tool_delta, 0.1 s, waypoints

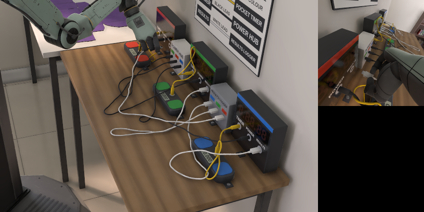R 17 864 1637, 34 92 19, 37 6 -93, 3, tips 23 39 129, 24 70 131, 8 54 75, -13 52 67. Base. Camera 1702, 2 57 82, 100 -4 0

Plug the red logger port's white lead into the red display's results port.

R500500499501500500497t501505497i501495497m500500500r500499500 B500500501
